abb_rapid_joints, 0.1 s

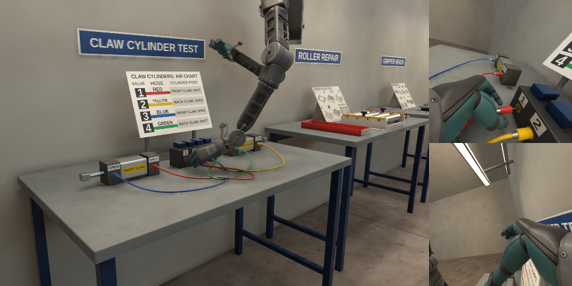R joints 0 15 -34 126 80 -49 -12, 300 118 520, -34 85 -41, 60 53 60, 96, tips 15 -12 123, 21 106 124, 4 106 125, -13 107 122. L joints -16 42 -27 50 57 30 68, 324 549 38, 66 -38 -65, -49 -87 0, 16, tips 14 -25 125, 15 -68 126, 6 -43 74, -10 -40 65. Torso joints 662. Base. Camera -112 1824 413, 25 -94 -21, -97 -26 1
T_ROB_R: MoveAbsJ [-0.4,14.6,-34.2,126.0,79.9,-48.7,-12.0], vmax, fine, tool0;
T_ROB_R: g_MoveTo 96.0;
T_ROB_R: Set_thumb [15.0,-12.1,123.1];
T_ROB_R: Set_index [21.1,105.7,124.2];
T_ROB_R: Set_middle [4.0,106.4,125.3];
T_ROB_R: Set_ring [-12.5,106.7,121.6];
T_ROB_L: MoveAbsJ [-16.4,41.9,-27.0,50.2,57.0,29.6,67.7], vmax, fine, tool0;
T_ROB_L: g_MoveTo 15.6;
T_ROB_L: Set_thumb [14.4,-25.2,124.6];
T_ROB_L: Set_index [15.4,-68.2,125.7];
T_ROB_L: Set_middle [6.4,-43.4,74.5];
T_ROB_L: Set_ring [-9.8,-40.5,65.5];
Set_torso [662.2];
Set_base [0.0,0.0,0.0];

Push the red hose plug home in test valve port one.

T_ROB_R: Set_thumb [14.9,-12.0,123.1];
T_ROB_R: Set_index [21.1,105.6,124.3];
T_ROB_R: Set_middle [3.9,106.3,125.3];
T_ROB_R: Set_ring [-12.6,106.7,121.6];
T_ROB_L: MoveAbsJ [-16.5,41.8,-26.9,50.3,57.1,29.5,67.5], vmax, fine, tool0;
T_ROB_L: g_MoveTo 13.8;
T_ROB_L: Set_thumb [14.9,-28.2,124.6];
T_ROB_L: Set_index [15.3,-65.3,125.7];
T_ROB_L: Set_middle [6.4,-43.3,74.1];
T_ROB_L: Set_ring [-9.9,-40.6,65.5];
